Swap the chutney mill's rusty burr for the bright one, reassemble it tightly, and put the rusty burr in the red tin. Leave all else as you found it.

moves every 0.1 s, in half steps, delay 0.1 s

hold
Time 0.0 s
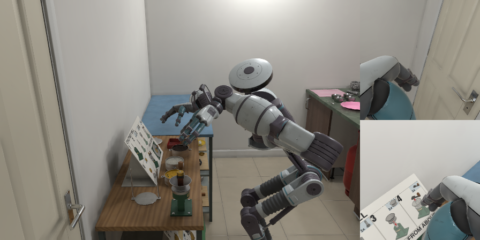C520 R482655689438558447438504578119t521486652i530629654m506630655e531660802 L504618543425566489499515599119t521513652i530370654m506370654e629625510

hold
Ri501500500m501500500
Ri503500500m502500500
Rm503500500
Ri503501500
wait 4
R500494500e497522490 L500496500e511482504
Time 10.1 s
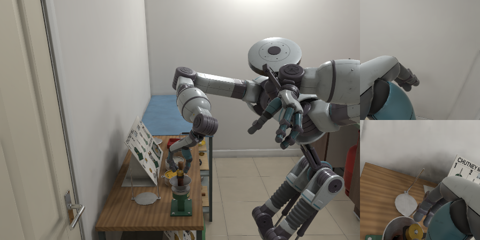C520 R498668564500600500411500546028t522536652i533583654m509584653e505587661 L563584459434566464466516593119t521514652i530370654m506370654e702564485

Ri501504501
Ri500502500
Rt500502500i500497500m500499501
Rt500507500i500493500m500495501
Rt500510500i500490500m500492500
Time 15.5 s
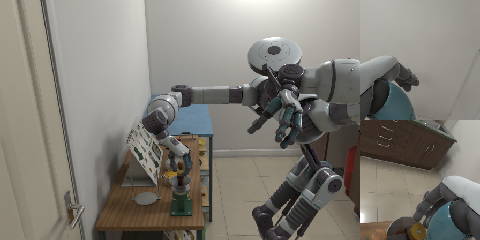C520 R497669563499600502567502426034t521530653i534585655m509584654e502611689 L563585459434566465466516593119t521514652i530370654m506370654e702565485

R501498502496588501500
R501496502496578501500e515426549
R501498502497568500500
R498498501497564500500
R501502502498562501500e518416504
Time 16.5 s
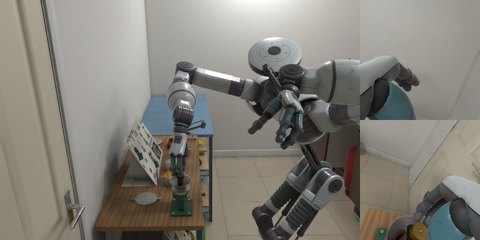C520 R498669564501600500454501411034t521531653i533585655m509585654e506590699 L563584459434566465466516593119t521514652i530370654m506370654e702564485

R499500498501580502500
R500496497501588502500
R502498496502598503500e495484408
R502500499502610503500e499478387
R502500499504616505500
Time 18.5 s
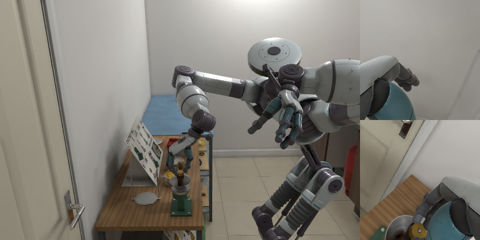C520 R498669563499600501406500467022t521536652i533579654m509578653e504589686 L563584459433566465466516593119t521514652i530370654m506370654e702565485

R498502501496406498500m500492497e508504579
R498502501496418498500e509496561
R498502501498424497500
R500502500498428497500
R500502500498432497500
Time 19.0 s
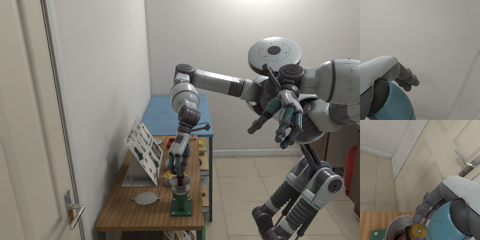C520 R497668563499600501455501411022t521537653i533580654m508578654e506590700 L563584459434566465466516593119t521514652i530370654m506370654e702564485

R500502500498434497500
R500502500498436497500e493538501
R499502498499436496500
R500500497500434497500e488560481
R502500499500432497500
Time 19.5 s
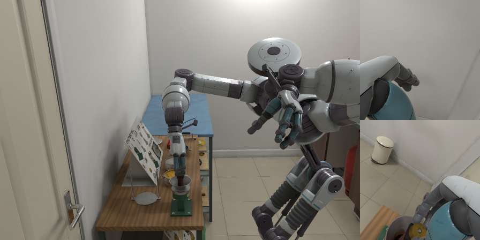C520 R497668564499600500509500400022t521537653i533579654m508579654e504602700 L563585459434566464466516593119t521514652i530370654m506370654e702565486

R502502499499424498500e487564454
R502502499500414497500
R502500496500402497500e489552410
R502500496502390499500
R502500496502382499500e498520373
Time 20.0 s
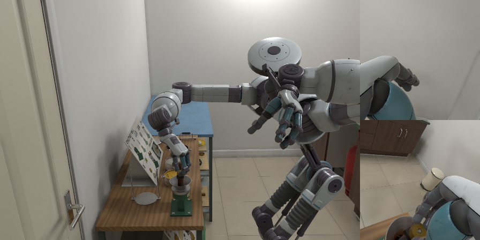C520 R497668564499600499567500425022t521537653i533579654m508579654e501614689 L563584459434566464466516593119t521514652i530370654m506370654e702564485

R503500498502380499500
R503498498504390499500t501511497i499494498m500495498e510494379
R503498498504410499500t500501500i500499500m500499500
R503498498503442500500t500499500i500501500m500501500
R503500500503476500500i500501500
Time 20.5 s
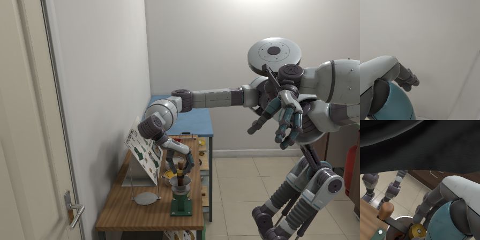C520 R497668563501600499599500515024t522535653i533580655m508579654e502617659 L563585459434566464466516593119t521514652i530370654m506370654e702564485

R501500502503512500500i500501500m500502500e499492506
R500500500503546500500t499501500i500501500m500502500
R500500500501576502500t499499499i500503500m500503500e491500573
R501502502501600502500
R499500506500614500500e494494626
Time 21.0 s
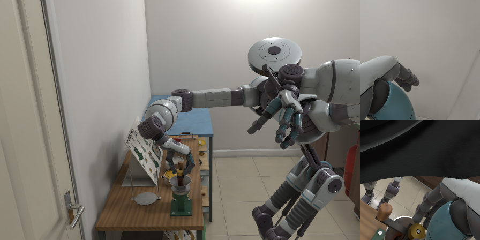C520 R497669563499600501599501485030t521532653i533583655m508582654e501616670 L563585459434566465466516593119t521514652i530370654m506370654e702565485

R499500506497618500500
R500498503497614500500e506466622
R503498500497602500500t501500501i500501500m500501501
R500496500496592501500m500502501e512442581
R501500502496582501500
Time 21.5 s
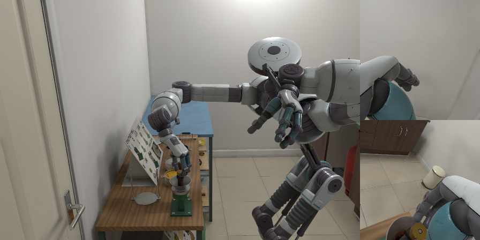C520 R497669563500600502546502411032t521532653i533584655m508583654e502607695 L563584459433566465466516593119t521514652i530370654m506370654e702565485

R501498502496572501500e515430542
R501498502496566501500m501501500
R500498500498564501500e517412509
R501502502498564501500
R500498500498562501500e508466497
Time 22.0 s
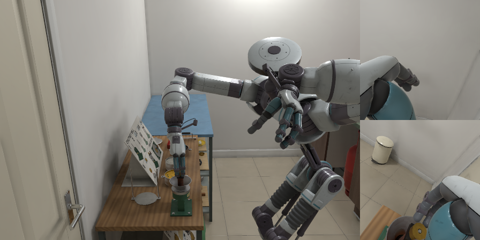C520 R497669563501600501487501401033t521532653i533585655m509585655e506588699 L563585459434566464466516593119t521514652i530370654m506370654e702564485

R503500500498562501500e498512497
R500502500501562502500
R497500500500568503500
R499496498500576503500
R502498499500584503500
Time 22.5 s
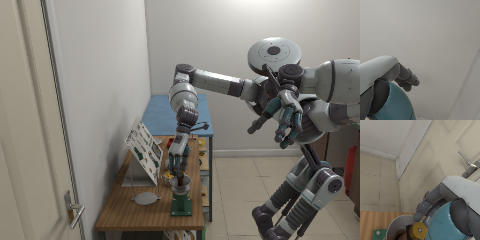C520 R497669564501600500441501419033t521532653i533585655m509585655e506588697 L563584459434566464466516593119t521514652i530370654m506370654e702565485

R502498496502596503500e495482412
R500500497502606503500e498478390
R500498497502614503500e503478376
R500498497505618504500t500501500i500499500m500499500
R502498499505602504500t500504500i500495500m500495500e507502385
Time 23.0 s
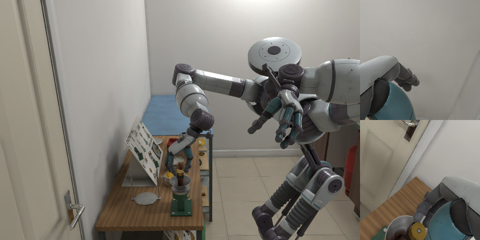C520 R497669564501600498401501490033t521532653i533585655m509585655e505585678 L563584459434566464466516593119t521514652i530370654m506370654e702564485

R502498499505578504500t500505500
R500498500504546502500i500495500m500495500
R500500500503520500500t500504499i500499499m500499499
Rt501512497i499495498m499495498
Rt503520494i499491497m499492496
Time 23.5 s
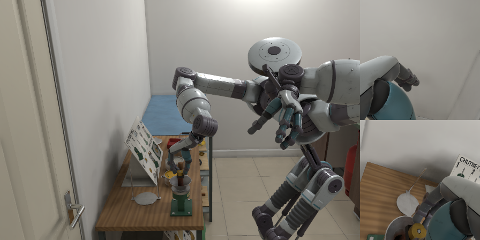C520 R498668563500600499411501546025t521535653i534580655m509580655e505587660 L563585459434566464466516593119t521514652i530370654m506370654e702564485

Rt503522493i499490497m499491496
R498498501501488502500t503522493i498489497m500491497
R498498501500456500500i498489497e499482538
R497498502499422498500
R497498502499396498500e494492606
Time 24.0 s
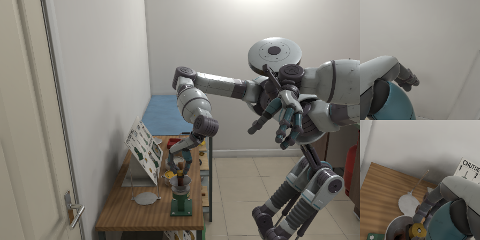C520 R498669563500600501406500535022t521537653i533579654m509578654e505586663 L563585459434566465466516593119t521514652i530370654m506370654e702565485

R498500501497386500500e494504623
R498500501496386498500
R498500501496390498500e501524616
R497500500496402498500e505514592
R500500500496414498500e509498564
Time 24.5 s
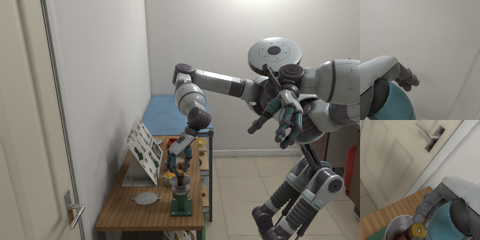C520 R497668564499600501421500439022t522537653i534580654m509578654e505587693 L563584459433566465466516593119t521514652i530370654m506370654e702565485

R500500500498422497500
R499500498498428497500e504506535
R499500498498434497500
R500500497498438497500
R502500499498438497500e492538506 Le500498500
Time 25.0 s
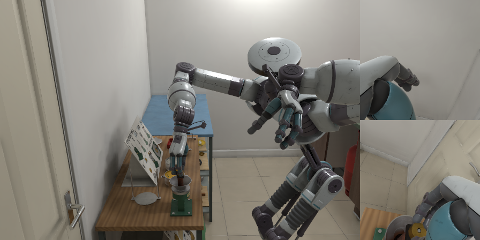C520 R497668564499600501472500404022t522537653i534580654m509578654e506590700 L563585459434566465466516593119t521514652i530370654m506370654e702565485

R502500499498436497500
R502500499499434498500
R503500498500434497500e486572478
R503500498502428499500
R503498498502416499500
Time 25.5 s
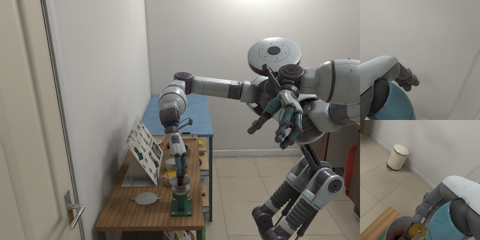C520 R497668564500600500527500404022t521537653i534579654m509578654e503605697 L563584459434566464466516593119t521514652i530370654m506370654e702564485

R503500498502404499500e487562421
R503498498502394499500
R503498498502386499500e494526378
R503498498503380500500
R503498498503382500500t501516496i499492498m499494498e508496370
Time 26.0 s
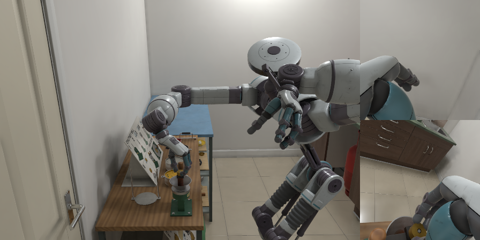C520 R497668563500600498591499459022t521537653i534579654m509578654e501616673 L563585459434566464466516593119t521514652i530370654m506370654e702565485

R503498498504402502500t500505499i500497499m500498499
R504496499504428502500t499500500i500501500m500501500
R503498500t499500500
R500500500504496502500t500500499i500501500m500501500e503490490
R498502501504534502500t500501499i500501500m500502500e497494525
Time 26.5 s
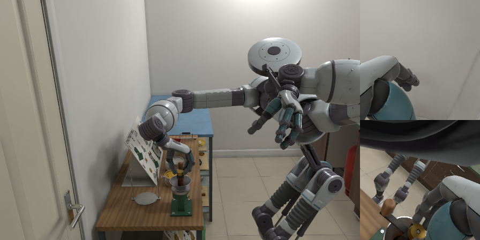C520 R497668563501600498598499520026t521533653i534580654m509579654e502616658 L563585459434566464466516593119t521514652i530370654m506370654e702565485

R498500501504564502500t500499499i500503500m500504500
R500500503501594502500i500503500m500503500e489504594
R501500504501610502500t500499500
R499500506500618500500e496486629
R499500506497616500500i500499500
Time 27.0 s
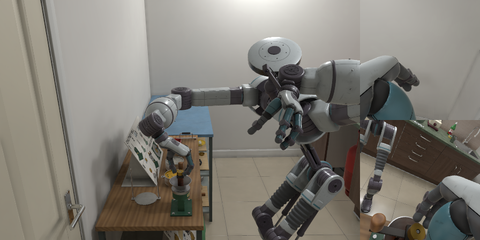C520 R497669563500600502589501454031t521532652i534584654m509583654e501614679 L563585459434566465466516593119t521514652i530370654m506370654e702564485

R500498503496606501500i500499500e508460608
R501498502496594501500m500501500
R501498502498586501500i500501500m500502500e515428565
R500500503498576501500
R500498500497568502500
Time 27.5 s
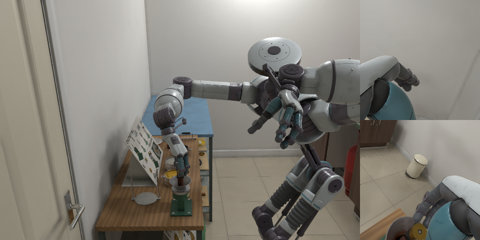C520 R497668563500600502525502403032t521532653i534584654m509584654e504600698 L563584459434566465466516593119t521514652i530370654m506370654e702564485

R500502503497564502500e518418517
R501498502498562501500
R501498502498560501500e515436496
R502500499500560503500e503484498
R500502500500560503500e493528501
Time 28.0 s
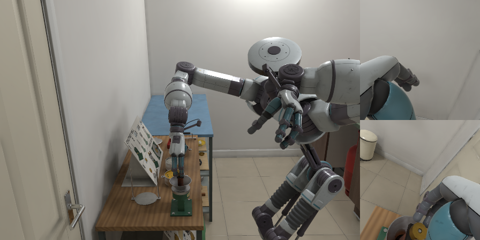C520 R497668563501600500476500403032t521532653i534584654m509584654e507585699 L563584459434566464466516593119t521514652i530370654m506370654e702564485

R499500498500564503500e488542491
R498500501500572503500
R499498498500582503500
R500496497502590503500
R502498496502602503500e496480400
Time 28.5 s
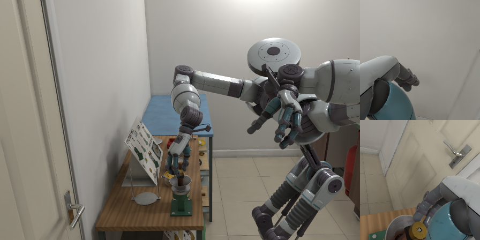C520 R497669564501600499426500433032t521532653i534584654m509585654e505590695 L563584459434566464466516593119t521514652i530370654m506370654e702565486

R500498497504612505500
R499498498504618505500e504484371
R500502497505610504500t500501500i500498500m500498500
R500498497505590504500t500503500i500496500m500496500e507504401
R502496499505564504500i500496500
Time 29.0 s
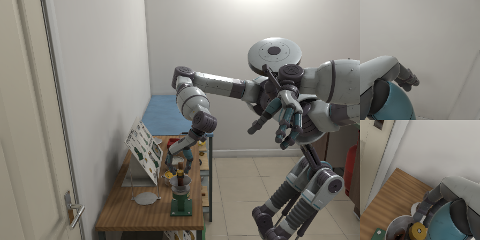C520 R497669563501600499404501527031t521532653i534583654m509584654e504589665 L563585459434566464466516593119t521514652i530370654m506370654e702564485

R500496500502534503500t500503500i500496500m500496500
Rt500503500i500497500m500497500
Rt501504499i499498499m500498499
Rt502513497i499494498m500495498
R500500500501498502500t503521494i498490497m499491496
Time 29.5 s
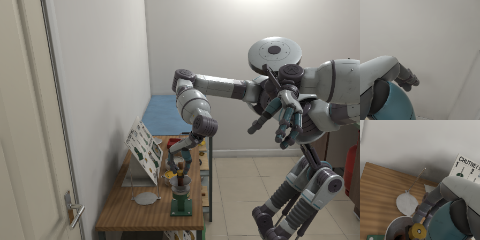C520 R497668563500600500411500546025t521534653i534580655m509580654e505590661 L563585459434566464466516593119t521514652i530370654m506370654e702564485

R498500501500472500500t502521494
R498500501500438500500t502521494i498489497m499490497e497482558
R497500502499406498500t502518495i499490497m500491497
R497500502499390498500t502520494i499489497m500491497e495494615
R497500502498386497500t502521494
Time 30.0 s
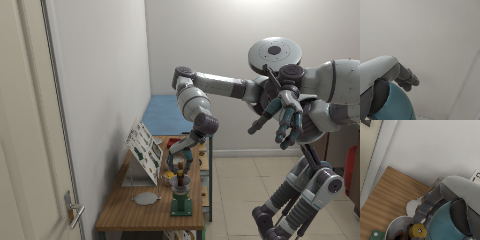C520 R498668563500600501401500511022t521536652i534579654m508578654e504588670 L563585459434566465466516593119t521514652i530370654m506370654e702564485

R498500501496388498500e502514620
R498500501496396498500t501521494
R498500501496408498500e509502577
R498500501498418497500e508498557
R500500500498424497500
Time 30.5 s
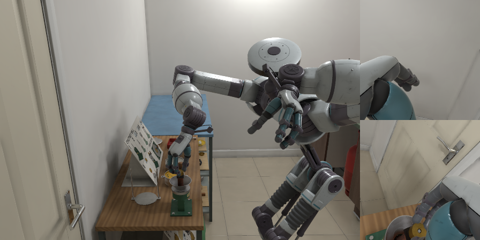C520 R497668563499600501430501428022t522537653i534579654m508578654e505589694 L563584459434566465466516593119t521514652i530370654m506370654e702565486

R500502500498430497500e500522530
R499502498496434498500
R499500498498436497500e493538511
R500500500498436497500e493538501
R500500497499436498500
